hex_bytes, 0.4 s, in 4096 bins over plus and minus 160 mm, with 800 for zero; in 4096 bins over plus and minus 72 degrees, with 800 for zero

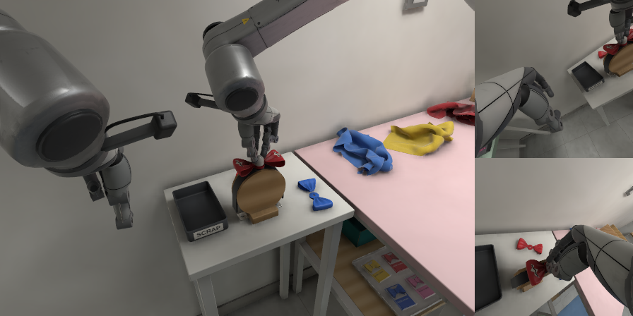R 17 351 527, -1 100 0, 44 0 90, 4, tips 17 40 133, 25 55 134, 6 65 135, -11 47 60. L -183 282 307, 0 100 0, 41 0 -91, 19, tips 16 -26 123, 17 -76 123, 7 -47 80, -11 -43 72. Base. Camera 520, -4 56 83, 100 7 0

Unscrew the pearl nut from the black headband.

8097FB7FF8057FA2E4FFF80580D8068057F07F97FC7E77FF800800800800800800800800800D068008008008008008008008008008008008007FC7FE7FF
